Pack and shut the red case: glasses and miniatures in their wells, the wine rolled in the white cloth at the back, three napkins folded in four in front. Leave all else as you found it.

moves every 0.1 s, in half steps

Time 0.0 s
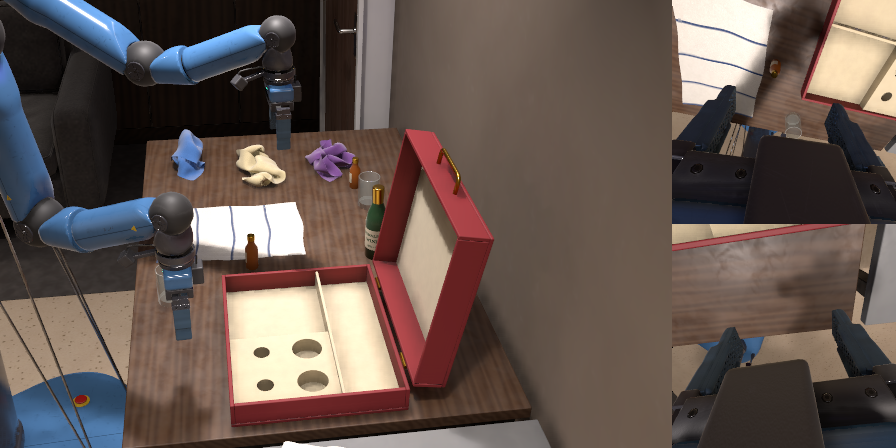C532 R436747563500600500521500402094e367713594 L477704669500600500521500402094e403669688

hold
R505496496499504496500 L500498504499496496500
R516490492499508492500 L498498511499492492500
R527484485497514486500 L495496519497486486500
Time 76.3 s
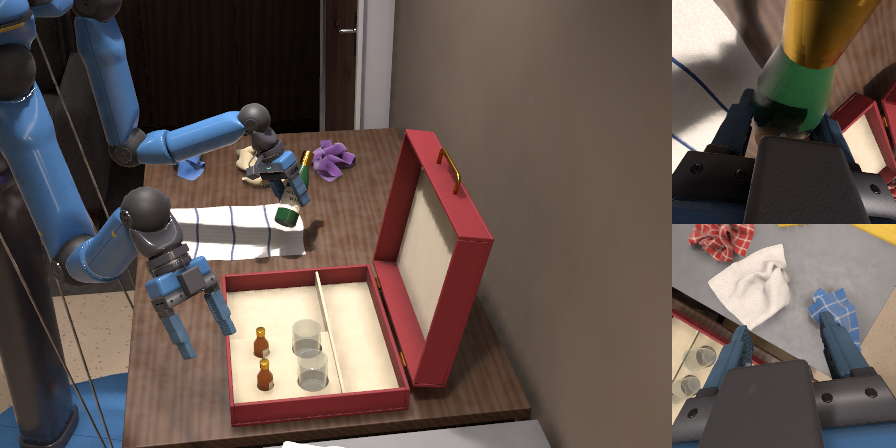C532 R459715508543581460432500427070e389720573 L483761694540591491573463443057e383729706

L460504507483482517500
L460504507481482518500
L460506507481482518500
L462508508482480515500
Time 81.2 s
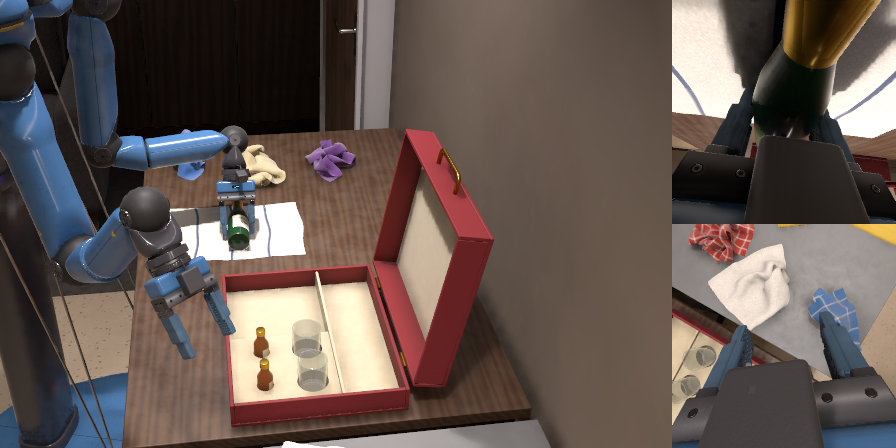C532 R458715508543581460432500427070e389720573 L447787700507587450599499512061e367729705

hold
L500502500500500500503
hold
L498498501500500500508
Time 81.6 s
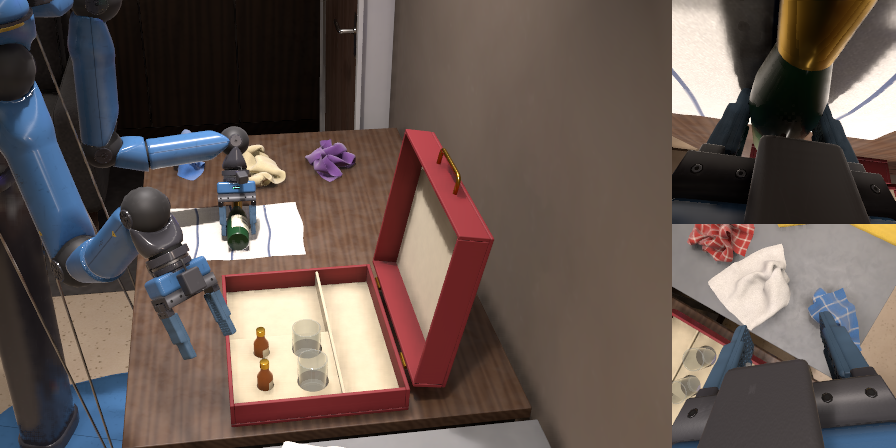C532 R459715508543581460432500427070e389720573 L447787699506587450599500512062e367729705

hold
L500500500
hold
hold
hold
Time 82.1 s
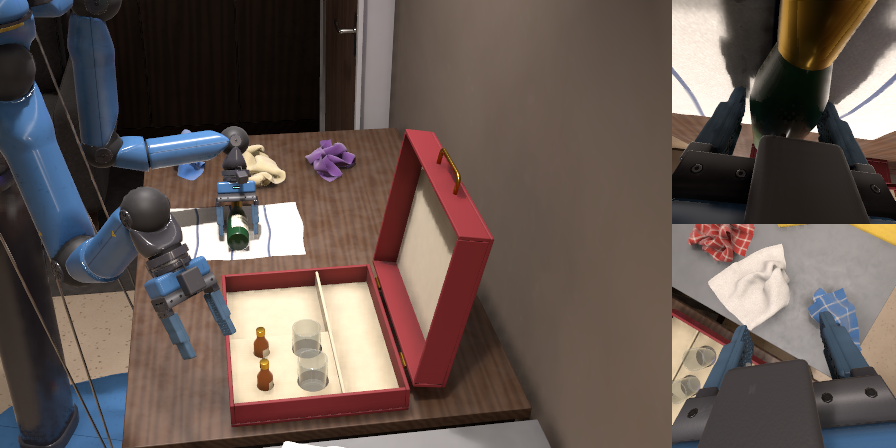C532 R459715508543581460432500427070e389720573 L447787700506587451599500512075e367729705

L497482510
L497462520
L497450527
L501444530500502500497
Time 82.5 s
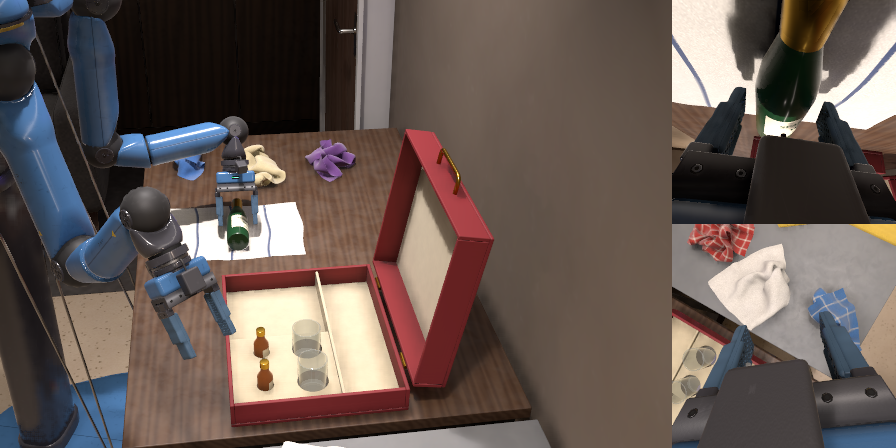C532 R459715508543581460432500427070e389720573 L447780703506587451599499512075e368729705

L505452524505512496497
L512464515510522492500
L517474506513526490500
L520480501513528489495
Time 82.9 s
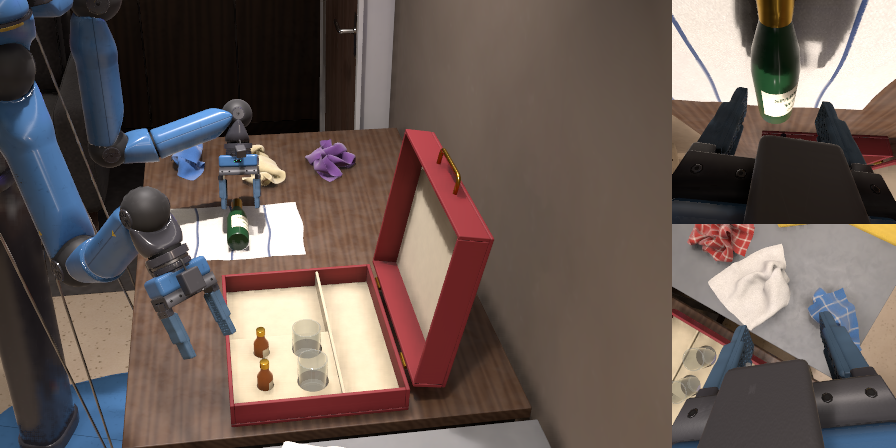C532 R459715508543581460432500427070e389720573 L448772707505589454600495501072e372730706

L520482501513530489500
L520482501513530489500
L522482500513530489500
L522482500515528488496
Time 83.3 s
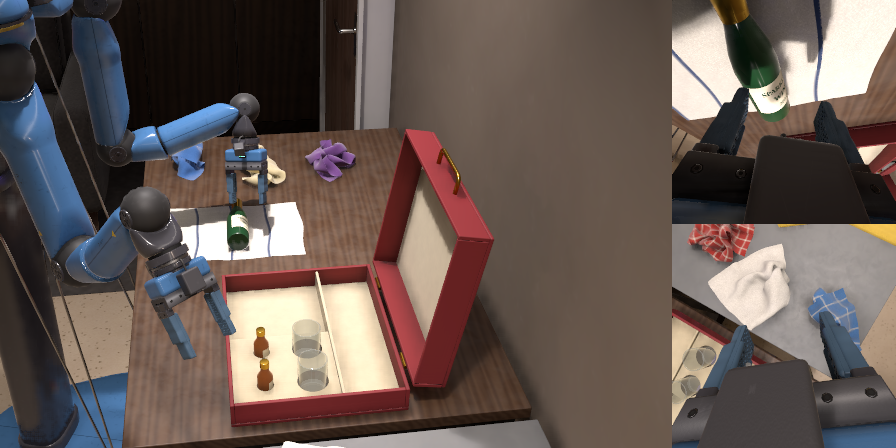C532 R459715508543581460432500427070e389720573 L453768707503593464596487474069e376730708

L522482500515528490500
L522482500513528490500
L522482500513528489500
L522482500513530489496
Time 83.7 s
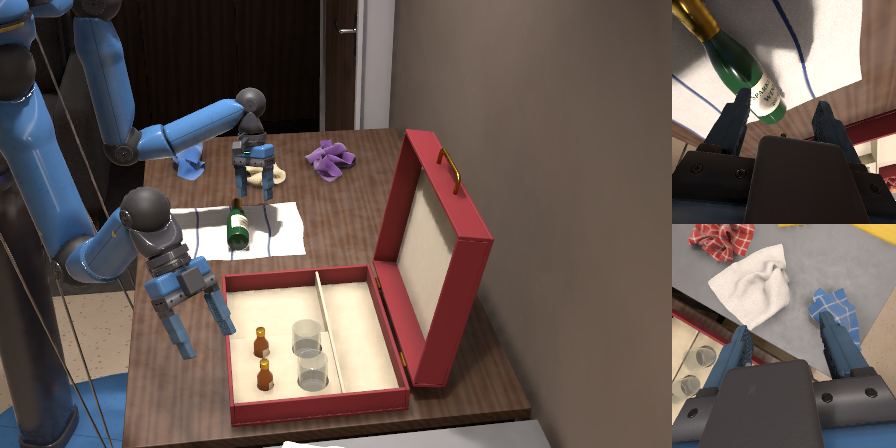C532 R459715508543581460432500427070e389720573 L458764707504596472588483455065e380730708

L522482500513530489500
L522482500513528489500
L522482500515528488500
L522480500515528488496
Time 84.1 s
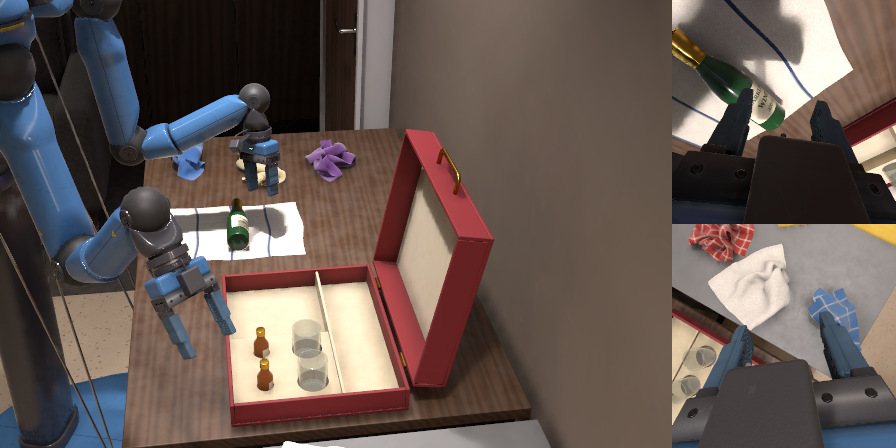C532 R459715508543581460432500427070e389720573 L463760707508598482572482433061e384729708

L522480500513528490500
L522482500513530490500
L523482499513530489500
L524480501513528489496
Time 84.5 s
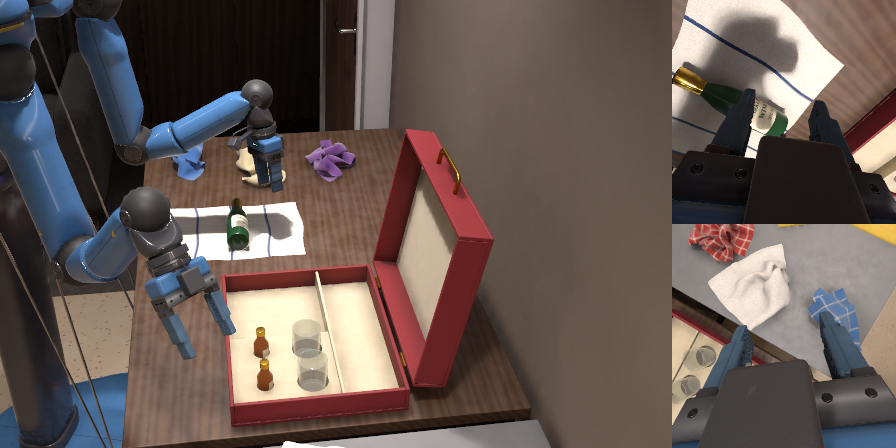C532 R459715508543581460432500427070e389720573 L468756707513599490553485417057e387729708

L524480501515528488500
L523482499515530488500
L523480499513528489500
L521480498513526489497
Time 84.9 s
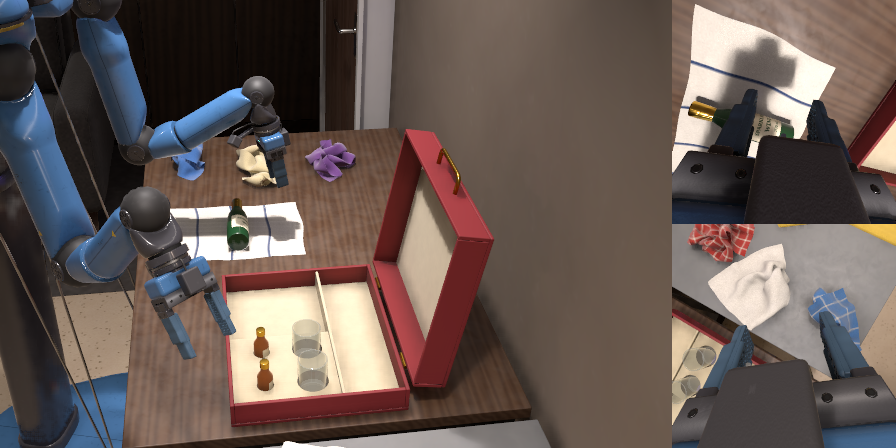C532 R459715508543581460432500427070e389720573 L473752707519598496535490407053e390729707

L516486498510522492500
L513490499507516495500
L507494502503508497500
hold
